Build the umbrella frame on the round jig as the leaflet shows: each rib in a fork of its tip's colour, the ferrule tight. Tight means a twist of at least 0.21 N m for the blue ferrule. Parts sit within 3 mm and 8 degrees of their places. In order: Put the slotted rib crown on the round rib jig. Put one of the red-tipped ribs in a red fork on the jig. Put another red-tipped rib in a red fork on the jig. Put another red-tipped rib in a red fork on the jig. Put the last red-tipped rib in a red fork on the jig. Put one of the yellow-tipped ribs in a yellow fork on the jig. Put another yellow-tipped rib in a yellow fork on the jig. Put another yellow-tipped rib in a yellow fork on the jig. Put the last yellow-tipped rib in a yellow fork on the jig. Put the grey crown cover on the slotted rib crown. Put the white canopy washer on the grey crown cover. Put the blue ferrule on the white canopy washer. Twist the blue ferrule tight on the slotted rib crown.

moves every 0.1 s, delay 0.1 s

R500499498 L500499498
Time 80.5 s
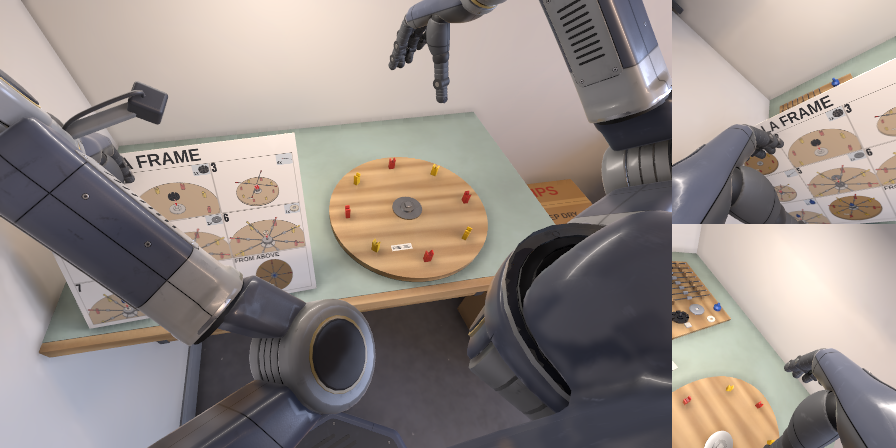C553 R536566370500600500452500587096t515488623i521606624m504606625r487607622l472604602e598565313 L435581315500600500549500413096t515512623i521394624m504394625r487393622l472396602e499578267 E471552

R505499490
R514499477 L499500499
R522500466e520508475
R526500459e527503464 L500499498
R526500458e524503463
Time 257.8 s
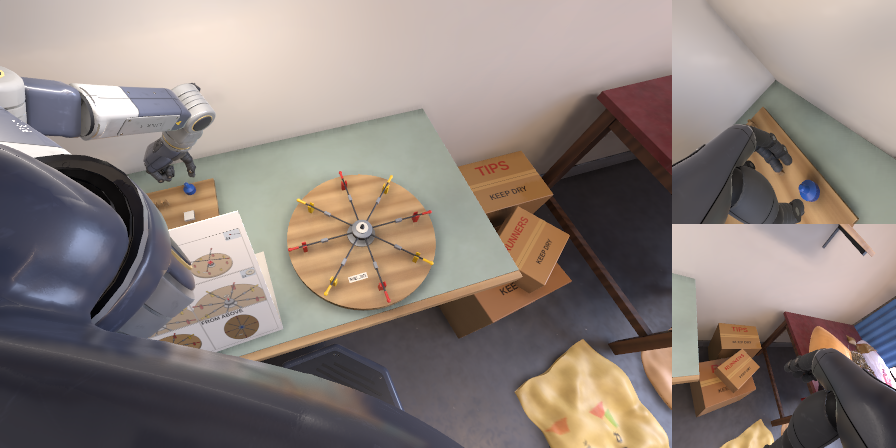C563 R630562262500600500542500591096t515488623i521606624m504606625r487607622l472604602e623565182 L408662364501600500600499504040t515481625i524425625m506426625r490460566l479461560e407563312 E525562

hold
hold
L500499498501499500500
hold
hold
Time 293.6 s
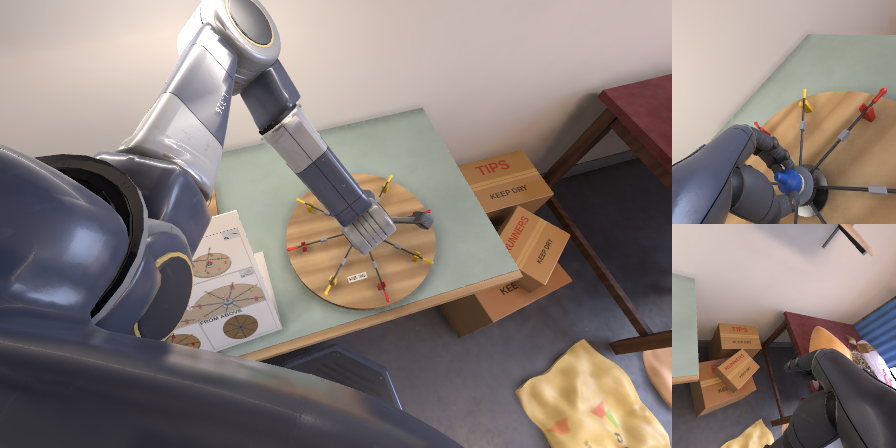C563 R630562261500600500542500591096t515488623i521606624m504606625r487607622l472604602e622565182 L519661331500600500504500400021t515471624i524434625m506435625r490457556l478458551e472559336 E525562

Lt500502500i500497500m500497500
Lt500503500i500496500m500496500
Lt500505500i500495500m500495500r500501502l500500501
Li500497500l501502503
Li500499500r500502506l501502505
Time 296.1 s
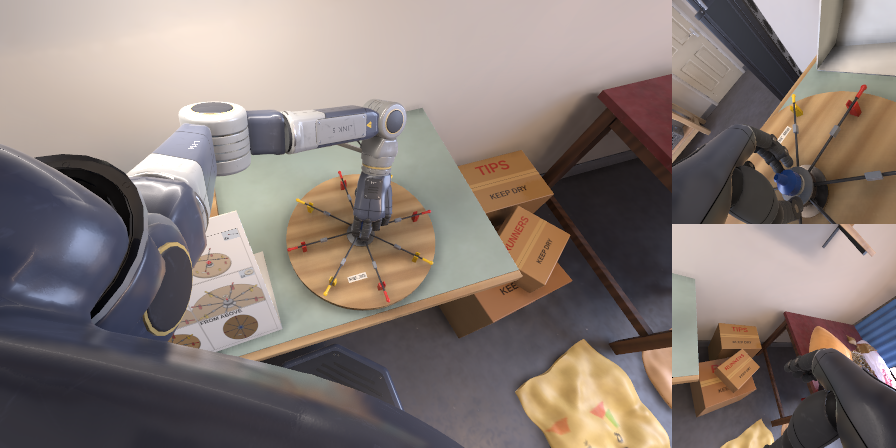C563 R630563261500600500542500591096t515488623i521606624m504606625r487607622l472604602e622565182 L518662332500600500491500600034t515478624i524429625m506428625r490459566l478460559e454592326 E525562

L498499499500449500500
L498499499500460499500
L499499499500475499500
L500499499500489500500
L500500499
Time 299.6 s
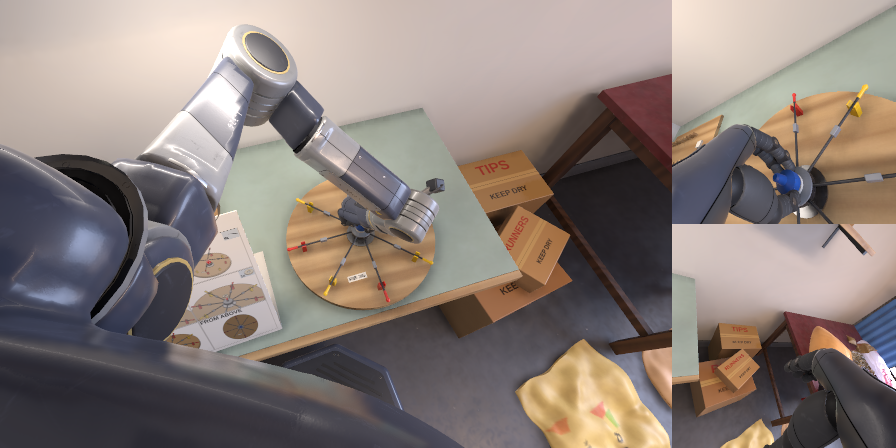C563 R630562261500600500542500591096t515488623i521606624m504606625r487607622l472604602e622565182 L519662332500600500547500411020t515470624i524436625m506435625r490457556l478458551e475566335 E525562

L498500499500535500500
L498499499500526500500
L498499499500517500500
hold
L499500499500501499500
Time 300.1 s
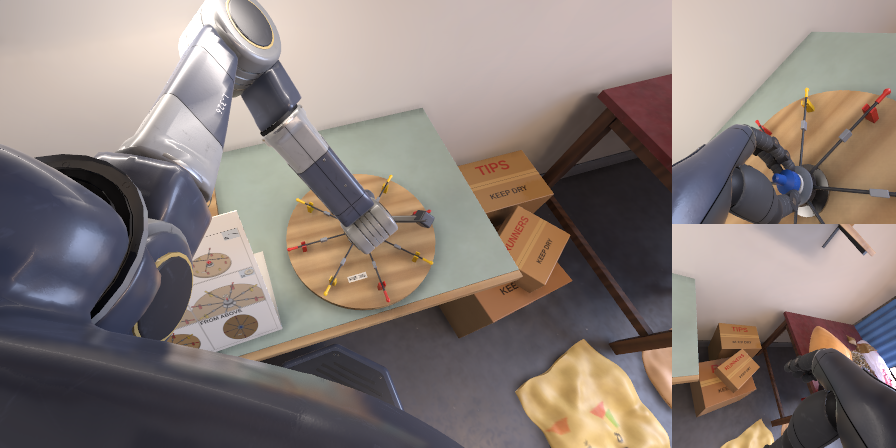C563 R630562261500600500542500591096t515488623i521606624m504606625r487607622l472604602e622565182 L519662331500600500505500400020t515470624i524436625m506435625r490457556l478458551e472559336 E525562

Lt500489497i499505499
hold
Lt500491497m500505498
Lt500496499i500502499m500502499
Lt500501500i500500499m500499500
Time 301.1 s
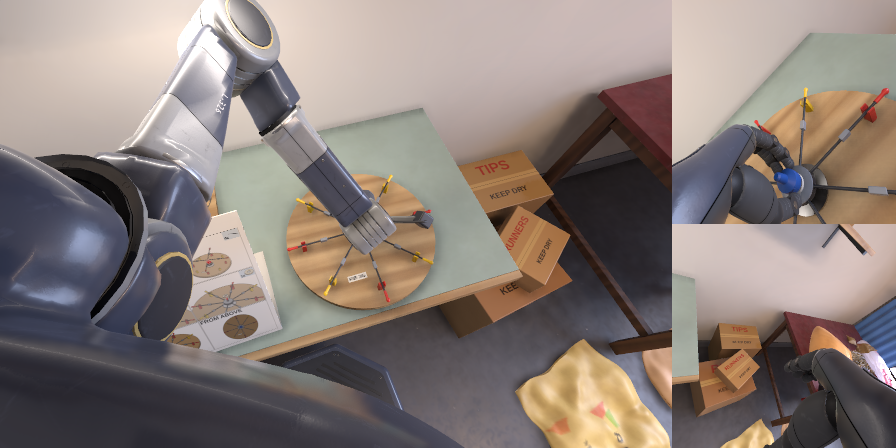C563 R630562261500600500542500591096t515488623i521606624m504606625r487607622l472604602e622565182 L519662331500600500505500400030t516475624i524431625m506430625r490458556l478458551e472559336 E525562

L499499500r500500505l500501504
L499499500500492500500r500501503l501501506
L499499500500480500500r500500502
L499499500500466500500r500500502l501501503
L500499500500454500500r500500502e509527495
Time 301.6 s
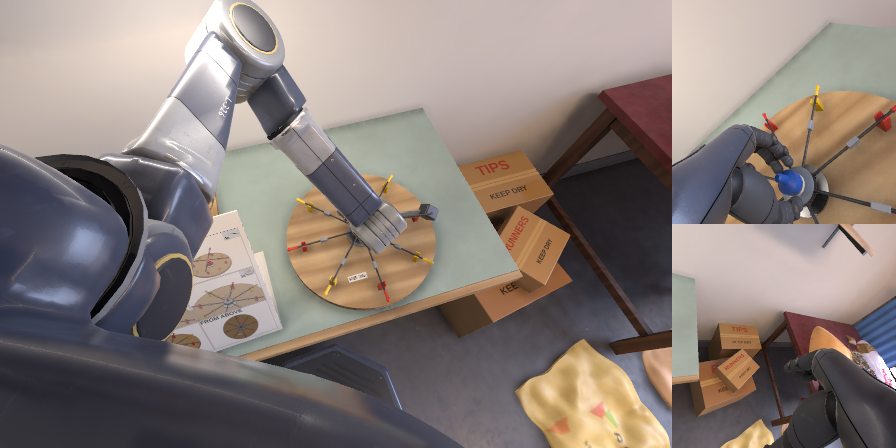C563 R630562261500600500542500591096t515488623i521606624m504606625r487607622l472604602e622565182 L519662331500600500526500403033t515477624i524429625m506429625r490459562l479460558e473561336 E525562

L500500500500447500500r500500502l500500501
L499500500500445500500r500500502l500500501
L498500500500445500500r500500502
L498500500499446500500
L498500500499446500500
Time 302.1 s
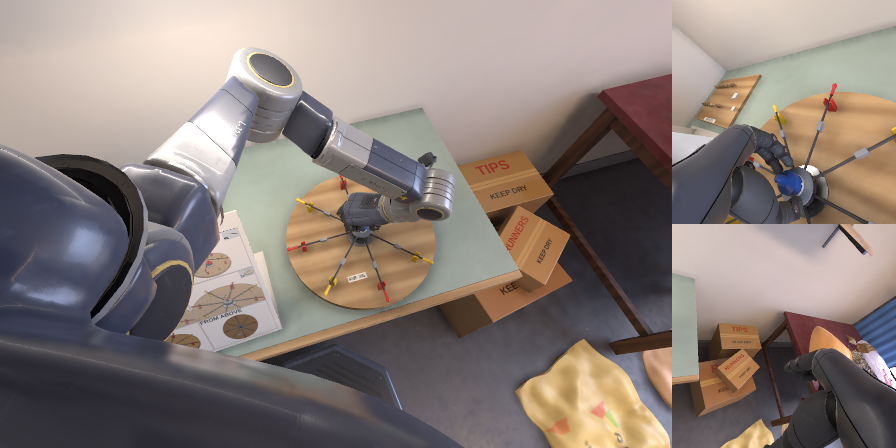C563 R630562261500600500542500591096t515488623i521606624m504606625r487607622l472604602e622565182 L519661332500600500595500470034t515478624i524429625m506429625r490459565l479461559e478575332 E525562

L499500500500446500500r500500501
L499500500500446500500
L498499500500446500500
L497500500500446500500e478516497
L498500500500446499500
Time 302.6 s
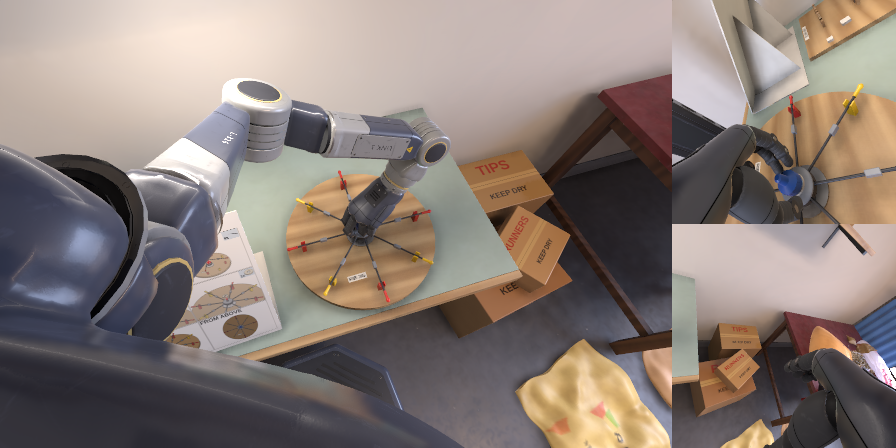C563 R630562261500600500542500591096t515488623i521606624m504606625r487607622l472604602e622565182 L519661332500600500575500567034t515478624i524429625m506429625r490459566l479461560e475583330 E525562

L498500500500446499500
L498499500500446500500
L498499499500446500500
L498500499500446500500
L498499499500453500500
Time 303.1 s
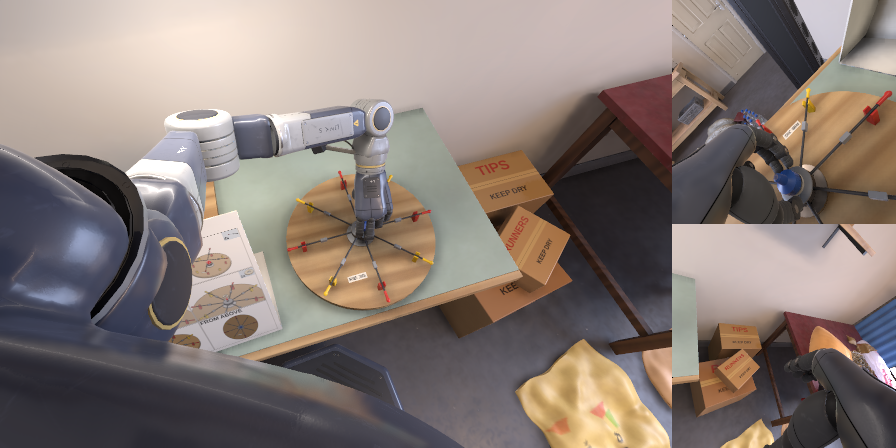C563 R630562261500600500542500591096t515488623i521606624m504606625r487607622l472604602e622565182 L518662332500600500481500598034t515478624i524429625m506429625r490459566l479461560e454592326 E525562

L498499499500465500500
L499500499500480499500e482511486
L500500499500492499500
hold
hold
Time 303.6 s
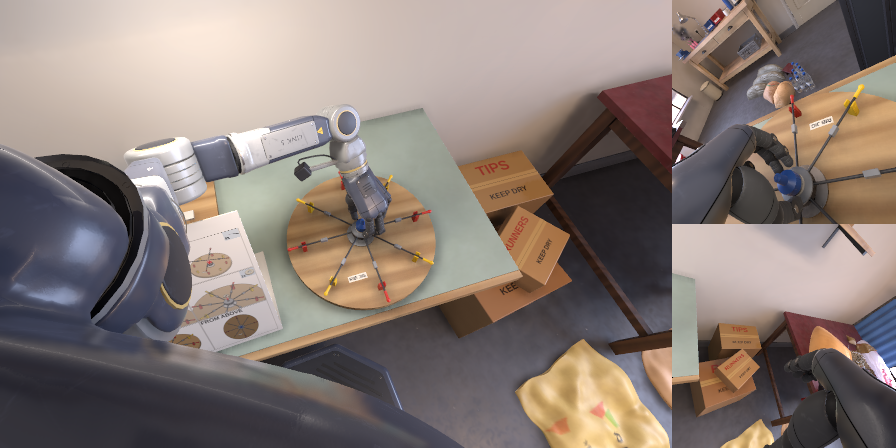C563 R630563261500600500542500591096t515488623i521606624m504606625r487607622l472604602e622565182 L519662332501600500440501580034t515478624i524429625m506429625r490459566l479461560e440598319 E525562

Lm500501500
Lt500496500i499504500m500504500
Lm500504500
Lm500504500
Lt499497500i500503500m500504500
Lt499497500i500503500
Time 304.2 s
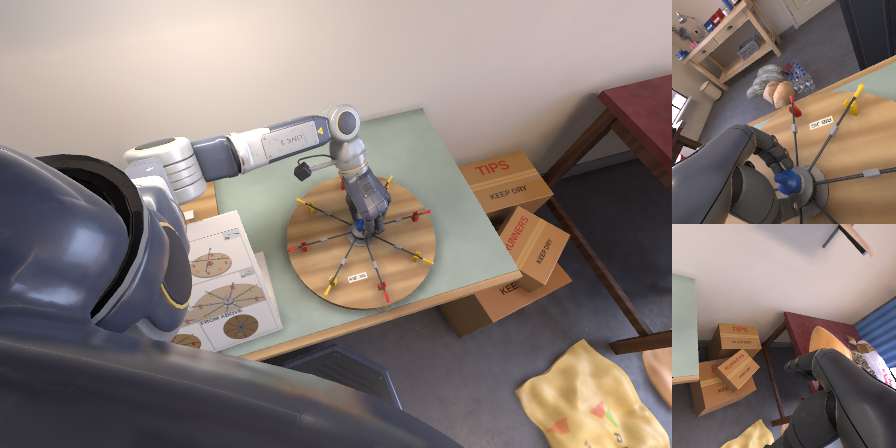C563 R630563261500600500542500591096t515488623i521606624m504606625r487607622l472604602e622565182 L519662332501600500440501580026t516474624i523433625m506433625r490459566l479461560e440598319 E525562

Li500503500m501500500
Lt501494499m500503499r500500499
Lt502482495i499507498m500509496r500500497l500500498
Lt503473490i498512496m499514494l501500497
Lt502477492i499511497m499513495r500500497
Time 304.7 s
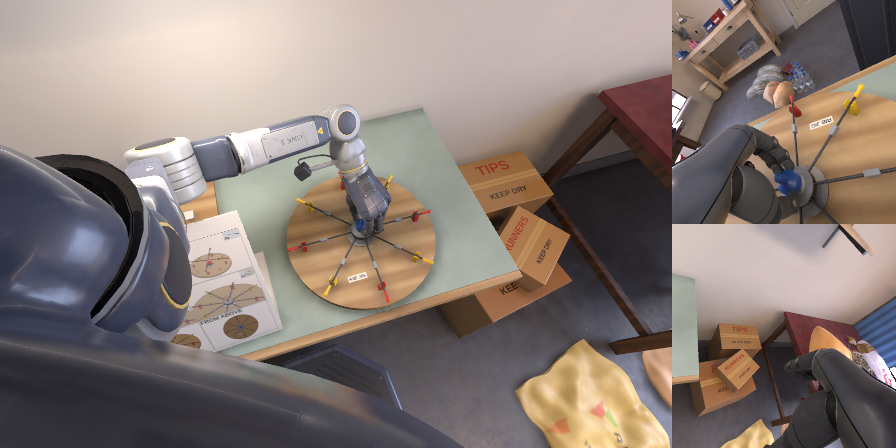C563 R630563261500600500542500591096t515488623i521606624m504606625r487607622l472604602e622565182 L519662332501600500440501580021t515471624i524435625m506435625r490459565l479461559e440598319 E525562

L499499500500506500500r500500497l501499497
L499499500500513500500t501480493r500500497
L499500500501522500500t501482494i498509497m500511496r500500497l500500498
L499500500501531500500t501484495i498507498m501509497r500500497l500500498
L499500500500541501500t500486496i499506498m501508498l500500498
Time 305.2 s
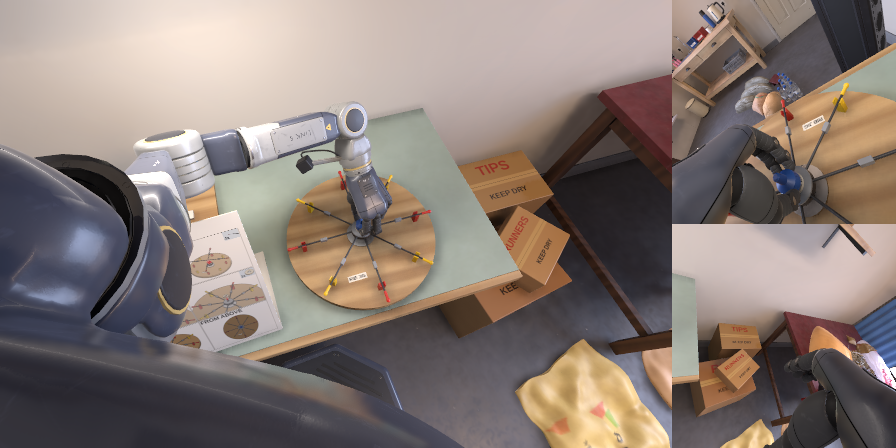C563 R630563261500600500542500591096t515488623i521606624m504606625r487607622l472604602e622565182 L519662332501600500462500593019t516470624i524436625m505436625r490460560l479460555e448594324 E525562

L499500500500549501500t499487496r500499497l500499498
L500500499501553500500t499488497m500507498l500499498
L500500499501554500500t499489497i499505499
L499499500500555500500m500506498r499499499l500499499
L499499500500555500500t498489497
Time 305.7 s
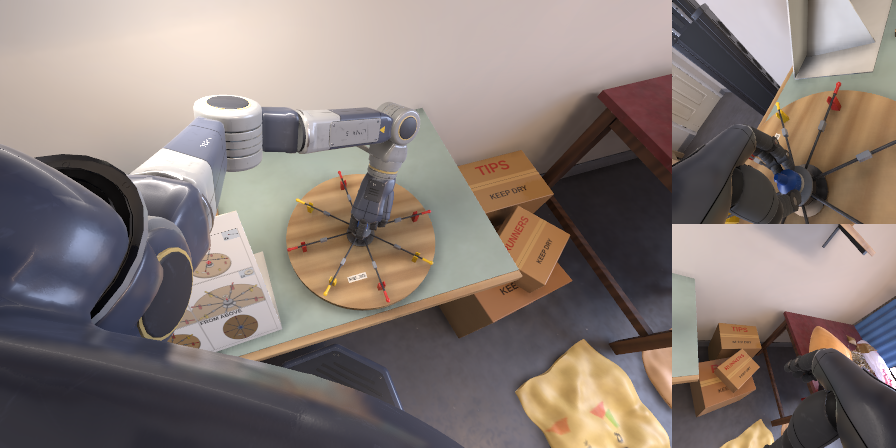C563 R630563261500600500542500591096t515488623i521606624m504606625r487607622l472604602e622565182 L519662332501600500544499590020t516471624i524436625m506436625r490459557l478459552e467587329 E525562

L499500499501554500500t498490497r499498499
L499500499501554500500i499504499m500505499
L499499499500554501500t499491498e511488502
L499499499500554501500
L500500499500554500500m500505498
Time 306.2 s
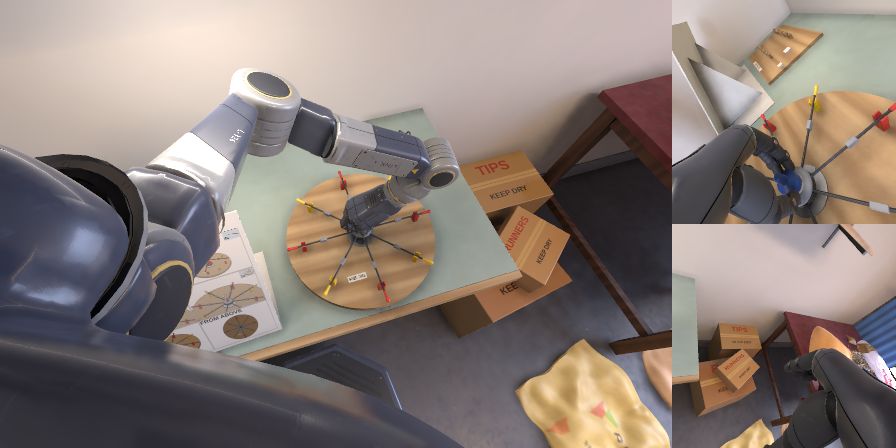C563 R630563261500600500542500591096t515488623i521606624m504606625r487607622l472604602e622565182 L519662332500600500600500498020t516471624i523435625m506436625r490457556l478458551e478578331 E525562

L499500499500554500500
L499499499500554500500t499492498i500503499
L499499499500554500500m500504499e490478507
L498500499500548500500
L498499499500540500500
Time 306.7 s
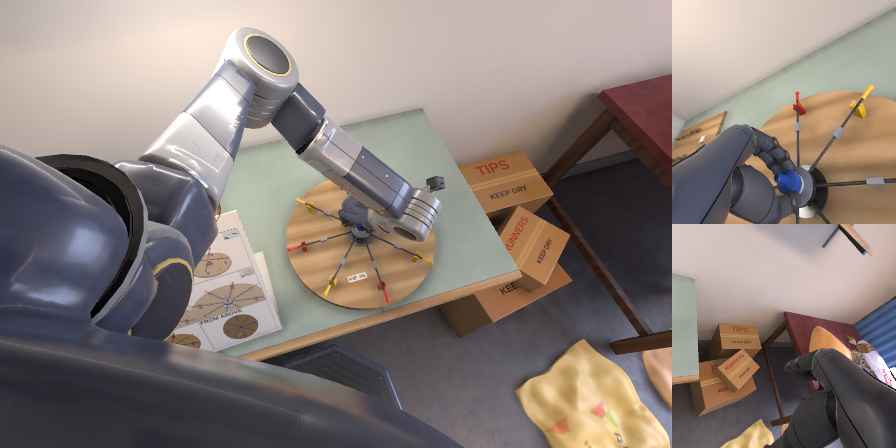C563 R630563261500600500542500591096t515488623i521606624m504606625r487607622l472604602e622565182 L519662332500600500550500414020t515471624i524435625m506436625r490457556l478458551e475566335 E525562

L498499499500531500500
L498500499500523499500
L499499499500514499500
hold
hold
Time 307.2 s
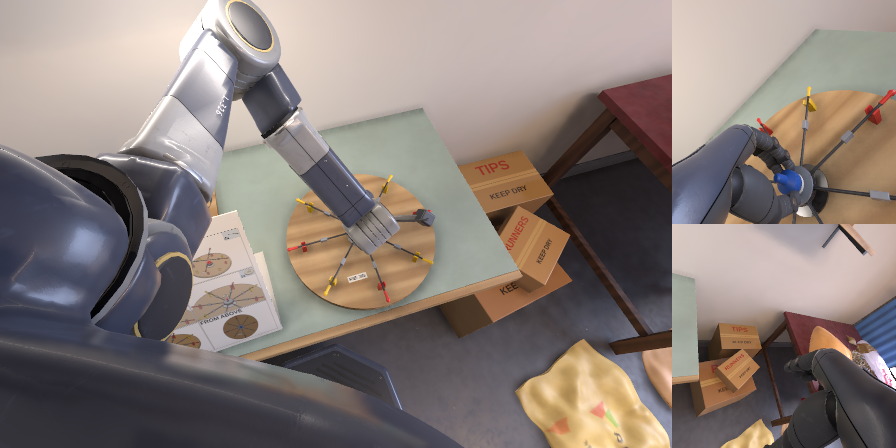C563 R630563261500600500542500591096t515488623i521606624m504606625r487607622l472604602e622565182 L519662331500600500508500400020t515471624i524435625m506435625r490457556l478458551e472560336 E525562

hold
Lt499497499i500501499m500502499
Lt500501500i500499500m500499500
Lt500502500i500498500m500498500
Lt500503500i500497500m500497500
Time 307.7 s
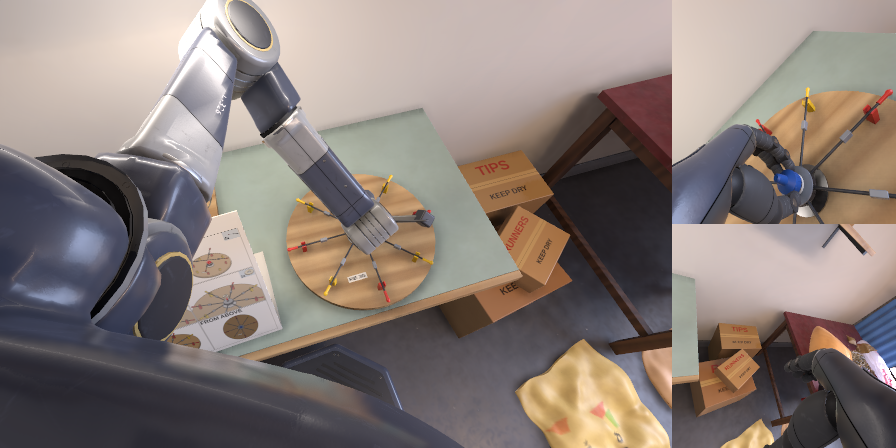C563 R630563261500600500542500591096t515488623i521606624m504606625r487607622l472604602e622565182 L519662331500600500508500400023t516472624i524434625m506434625r490457556l478458551e472560336 E525562

Lt500504500i500496500m500496500
Lt500504500i500496500m500495500r500501502l500501501
Lr500502506l501502505
Lr500501504l500501504
L499500500500492500500r501503504l501502504
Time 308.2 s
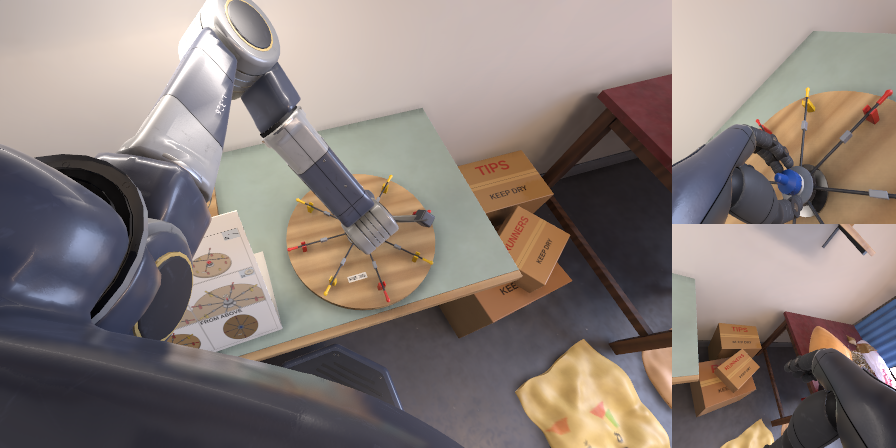C563 R630563261500600500542500591096t515488623i521606624m504606625r487607622l472604602e622565182 L519662331500600500508500400033t515477624i524429625m506429626r490459560l478460554e472560336 E525562

L499499500500482500500r501502504l501502503
L499499500500469500500l501501503
L499500500500457500500r500500502
L500500499500451500500r499500502l500500501e512527493
L499500500500450500500r499499501l500500501
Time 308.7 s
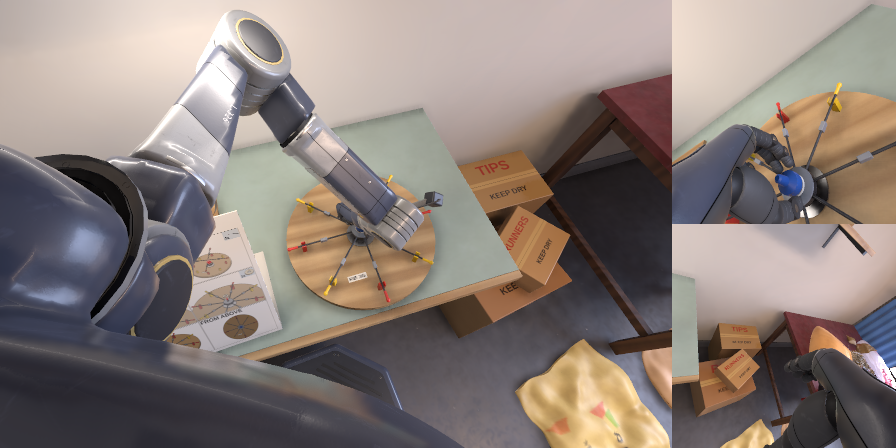C563 R630563261500600500542500591096t515488623i521606624m504606625r487607622l472604602e622565182 L519662332501600500558500419033t515477624i524429625m506428626r491461564l479461558e476569334 E525562

L498500500500450500500r500499501
L499500500500450500500r500499501
L499500500500450500500
L499500500500451500500
L498499500500451500500e493517495
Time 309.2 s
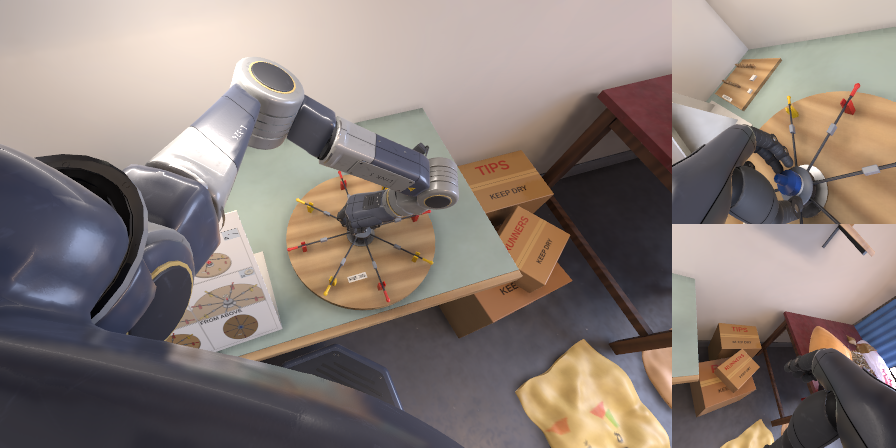C563 R630563261500600500542500591096t515488623i521606624m504606625r487607622l472604602e622565182 L519662332500600500600500491033t515477624i524429625m506428626r490460566l479461559e478578331 E525562

L498499500500450499500
L498500500500450499500
L498500500500450500500
L498500500500450500500
L498500500500450499500
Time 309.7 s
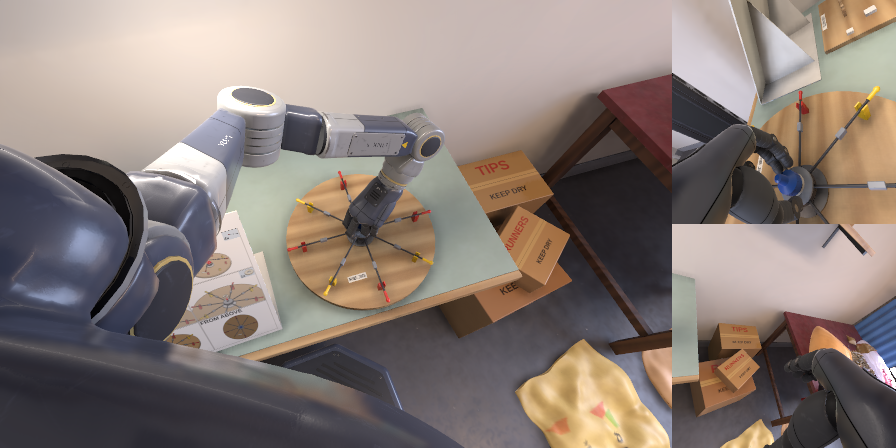C563 R630563261500600500542500591096t515488623i521606624m504606625r487607622l472604602e622565182 L519662332500600500565500576033t515477624i524429625m506428626r490460566l479461559e472586329 E525562

L498500500500450499500
L498499499500451500500
L498499499500458500500
L499499499500468499500
L499499499500481499500
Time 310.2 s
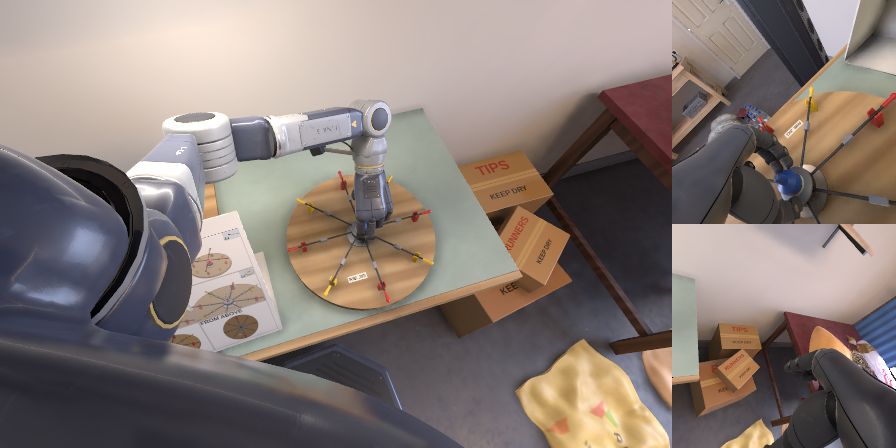C563 R630563261500600500542500591096t515488623i521606624m504606625r487607622l472604602e622565182 L519662332500600500475500597033t515477624i524429625m506428626r490460566l479461559e449594324 E525562

L499500500500493500500
hold
hold
L499499499t500499500m500502500
Lt500495500i500504500m500505500
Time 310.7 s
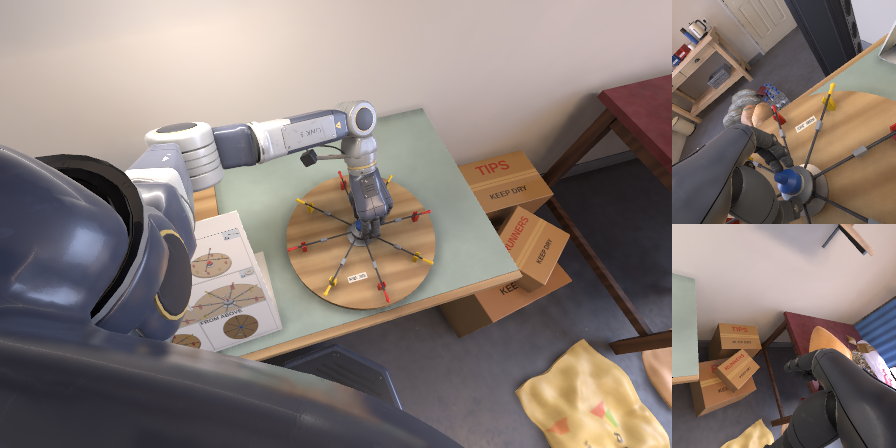C563 R630563261500600500542500591096t515488623i521606624m504606625r487607622l472604602e622565182 L519662332500600500464500593033t515477624i524429625m506428626r490460566l479461559e447595323 E525562

Lm500505500
Lm500506499
Lt500497500i500504500m500504500
Lt500494499i499502500m500504499
Lt501484495i499506498m500507497r500500497l500499498
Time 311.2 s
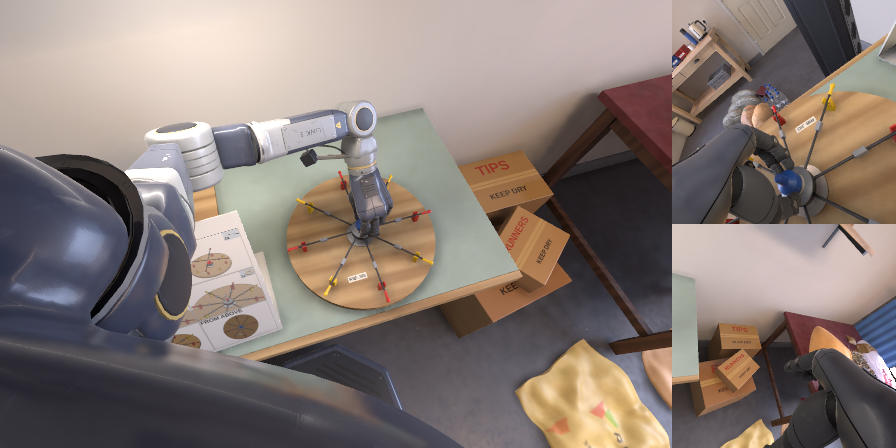C563 R630563261500600500542500591096t515488623i521606624m504606625r487607622l472604602e622565182 L519662332500600500465500593024t516473624i524434625m506434625r490460566l479461559e447595323 E525562

Lt501488497i499503499m500505498l501500497
Lt500489497i499504499m500506498r500500497l501499497
L499500499500505500500t500488497i499505499m500507497r500500497l501499498
L499500499500511500500t500487496i499506498m500508496r500500497l500500498
L500499499500520500500t500488496m500508497r500500497l500500498
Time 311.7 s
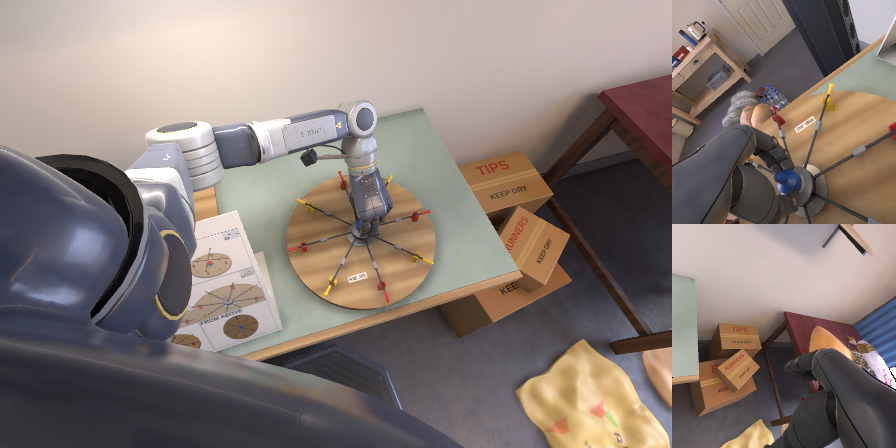C563 R630563261500600500542500591096t515488623i521606624m504606625r487607622l472604602e622565182 L519662332500600500467500594021t516470624i523434625m506434625r490460562l479460556e448595324 E525562

L500499499500528500500m500507498r500500497l500500498
L500499499501536500500l500499498
L499499499501544500500t500486496m500507497r500499497l500499498
L499499499500548500500
L500499500500548500500
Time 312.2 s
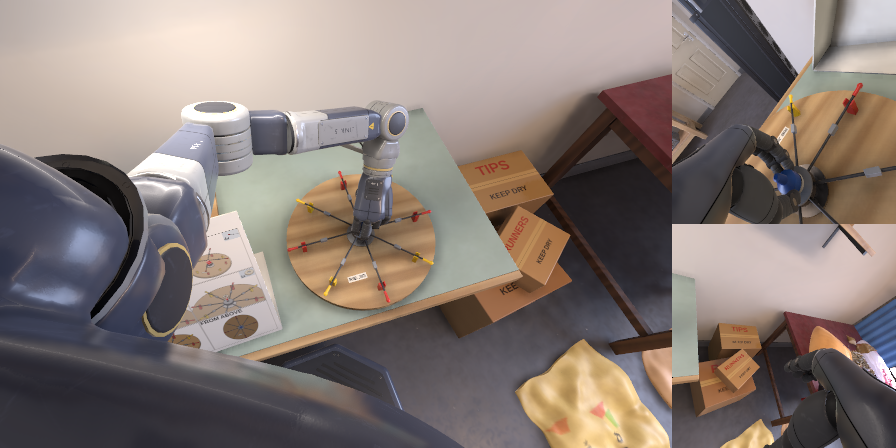C563 R630563261500600500542500591096t515488623i521606624m504606625r487607622l472604602e622565182 L519662331500600501525499597020t516470624i523435624m506435625r490460558l479459553e463589328 E525562

L500499499500548500500r500499499l500499499e529491501
L499499499500548500500t500485495i499507498m500509496
L499499499500548500500t500482494i499508498m500510496r499499499
L499500499501548500500t499486496i499506499m500508497r499499499
L499500499501544500500t499485496
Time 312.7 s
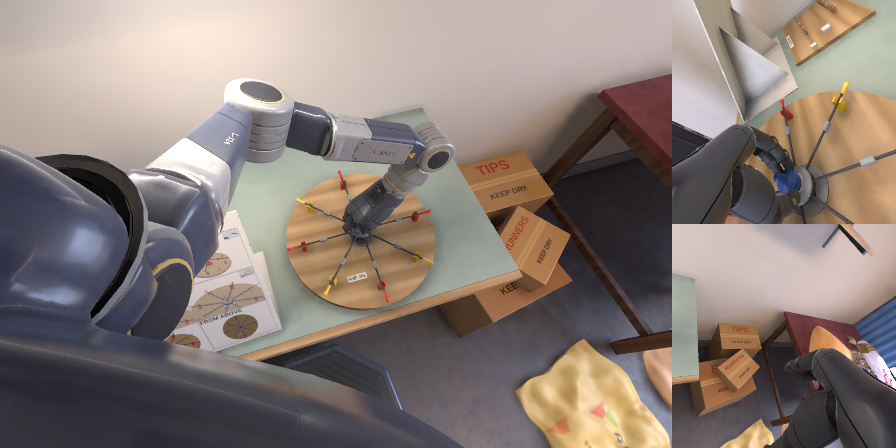C563 R630562261500600500542500591096t515488623i521606624m504606625r487607622l472604602e622565182 L519662332501600500592500540020t516470623i523435624m506435625r490458556l478458551e476582330 E525562

L499499499500537500500t499486496
L500499499500528500500t499487496r500499500
L499500499500520500500t499488496i500505498m500507497
L499500499500512500500t499489497
Lm500507498
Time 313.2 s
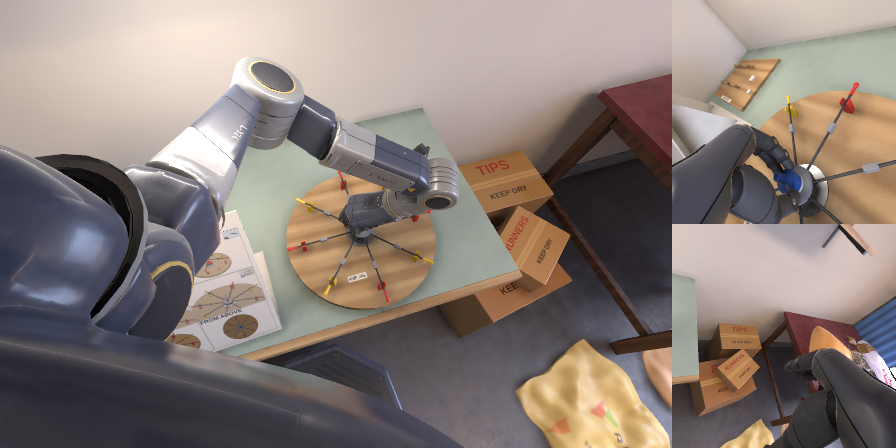C563 R630562261500600500542500591096t515488623i521606624m504606625r487607622l472604602e622565182 L519662331500600500597500478020t516470624i523435625m506435625r490457556l478458551e478577331 E525562

Lt499487496
L499499500500500500500t499483495i499507499m500509497
Lt500481494i498509498m500510496
Lt500480493m500511496
Lt499482494m500510496
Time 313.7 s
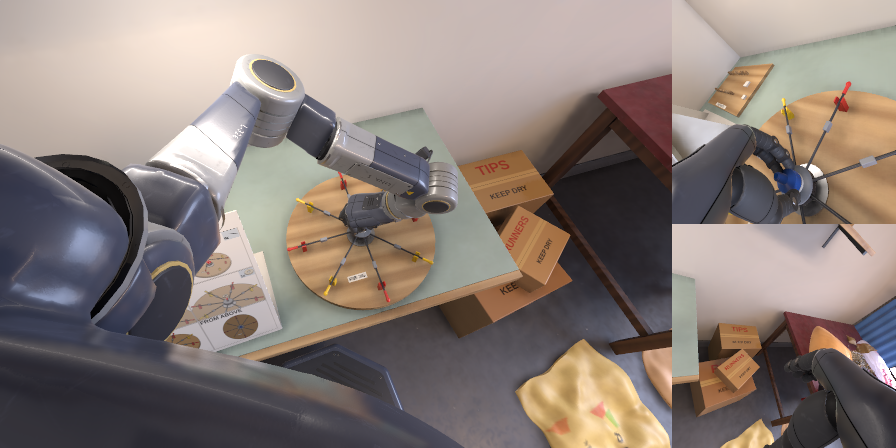C563 R630562261500600500542500591096t515488623i521606624m504606625r487607622l472604602e622565182 L519662331500600500596500474020t516470624i524435625m506435625r490457556l478458551e479576331 E525562

Lt500475490i498512496m500514494
Lt501474490i498513496
L499500499500504500500t501473489
L499500499500512500500
L500501499500520499500
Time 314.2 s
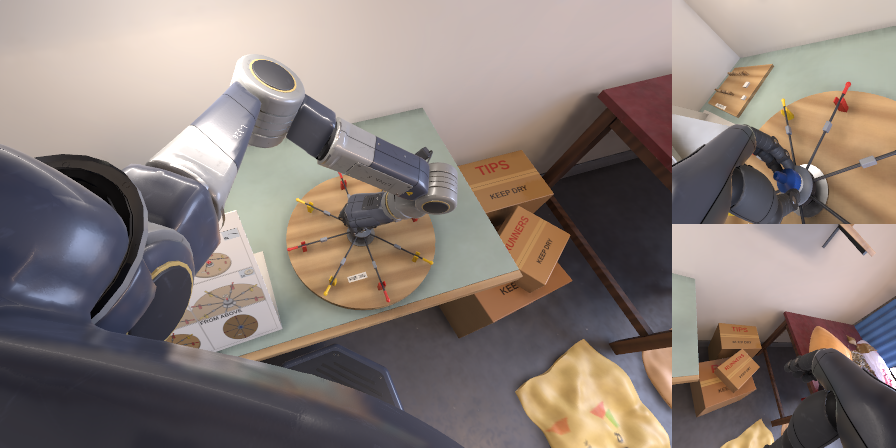C563 R630562261500600500542500591096t515488623i521606624m504606625r487607622l472604602e622565182 L519662331500600500596500472019t516469623i523435625m506435625r490457556l478458551e479576331 E525562

L500501499500524499500e497495502
L499500499500525499500
L499500499500525499500
L500500499500525500500
L500500499500526500500t499475489m499514494
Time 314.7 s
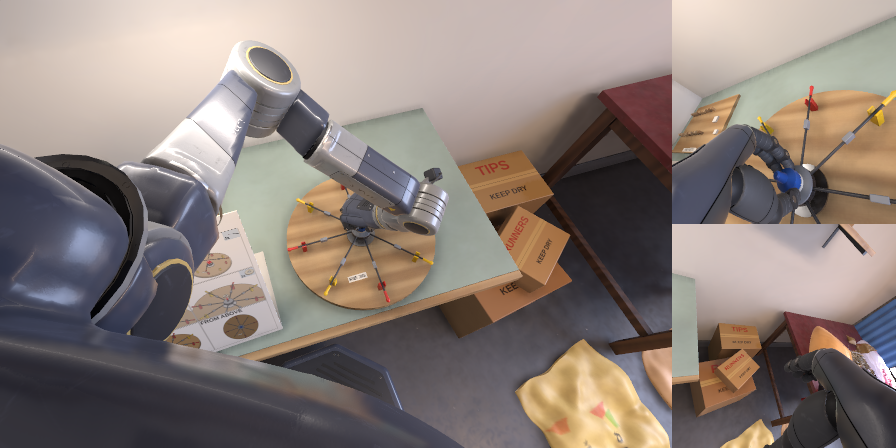C563 R630563261500600500542500591096t515488623i521606624m504606625r487607622l472604602e622565182 L519662331500600500576500435018t517468623i523435625m506435624r490457556l478458551e477572333 E525562

L500500499500526499500
L499499499500525499500
L499499499500524500500t497476490i499514495
L499499499500523500500
L499499499500518500500
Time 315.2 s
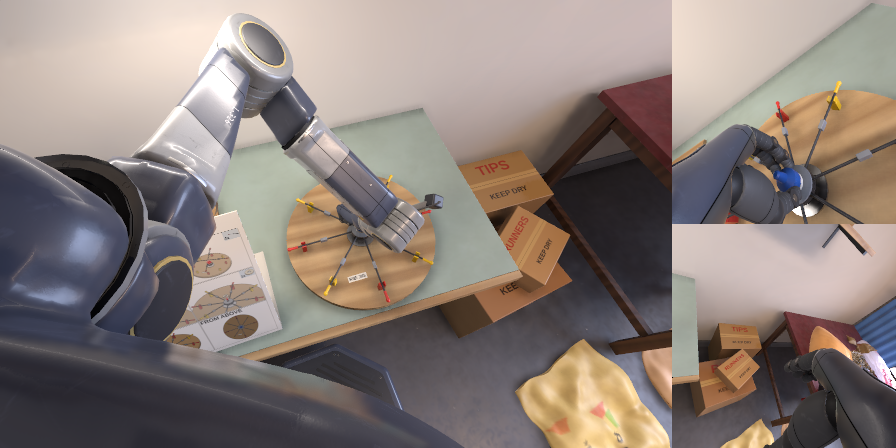C563 R630563261500600500542500591096t515488623i521606624m504606625r487607622l472604602e622565182 L519662331500600500538500407017t519468623i523435625m505436624r490457556l478458551e475565335 E525562

L499499499500509499500t495476491m501513495
hold
Lt493476490
hold
hold
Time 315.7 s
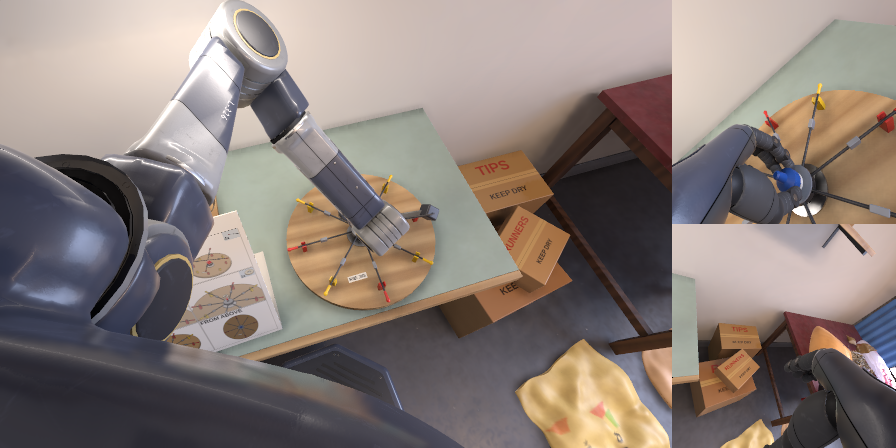C563 R630563261500600500542500591096t515488623i521606624m504606625r487607622l472604602e622565182 L519662331500600500523500403017t519468623i524435625m505436624r490457556l478458551e474563335 E525562

L499499499500501500500t496483494i499509497m500509497
Lt498495498i500503499m500503499
Lt500501500i500499500m500499500
Lt500502500i500498500m500498500
Lt499503500i500497500m500497500
